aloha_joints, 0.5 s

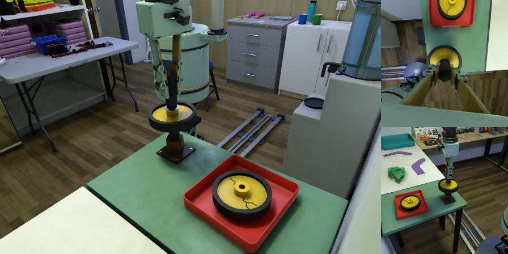R joints -40 31 132 -1 17 144, 456 354 244, 1 0 -100, 98 -22 1, 30. Torso joints 256. Camera 979 869 553, -65 -55 -53, -62 78 -5
[-0.697, 0.538, 2.307, -0.021, 0.290, 2.509, 0.17, 0.256]

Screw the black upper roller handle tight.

[-0.695, 0.538, 2.306, -0.009, 0.293, 2.520, 0.01, 0.256]
